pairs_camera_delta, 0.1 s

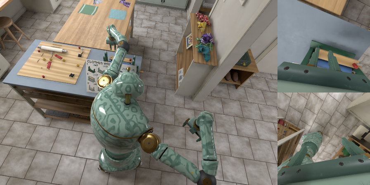R 336 257 998, -8 54 84, 59 70 -39, 110. L -248 -422 1504, -8 54 84, 100 7 5, 28. Base. Camera 1219, 9 -54 -84

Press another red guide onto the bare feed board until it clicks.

R: position x=+0 y=+0 z=+0 | L: position x=-51 y=+0 z=-5 rotation rx=+0.0 ry=+3.2 rz=+5.1 | base forward=+0 left=+0 turn_left=+0.0
